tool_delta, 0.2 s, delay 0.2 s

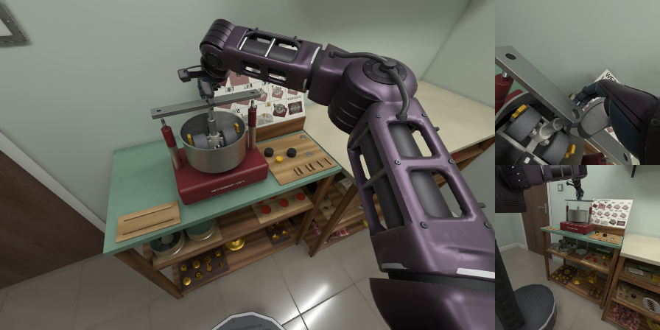R -110 263 502, -6 99 11, -42 -13 90, 31, tips 13 17 104, 20 61 105, 5 61 105, -9 35 47, -18 35 43. Base. Head -8 46. Camera 1394, 0 72 69, 100 0 0

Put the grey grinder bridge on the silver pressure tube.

R500500503499500500486t501516496i499492498m499492497r500500500l500500500 B500500500
